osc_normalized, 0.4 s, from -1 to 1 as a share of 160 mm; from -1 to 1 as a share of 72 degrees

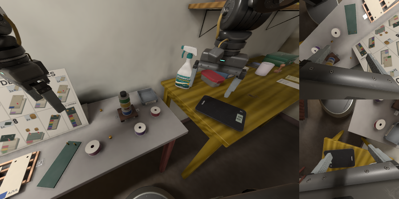R 401 -265 239, 0 0 -100, 66 75 0, 110. L 400 266 239, 0 0 -100, 55 84 0, 110. Base. Camera 134 -12 446, 74 -11 -66, -14 -99 0

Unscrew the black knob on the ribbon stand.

[-0.004, -0.007, -0.003, 0.000, 0.000, 0.000, -1.00, 0.003, -0.007, -0.001, 0.000, 0.000, 0.000, -1.00, 0.006, 0.000, 0.018]
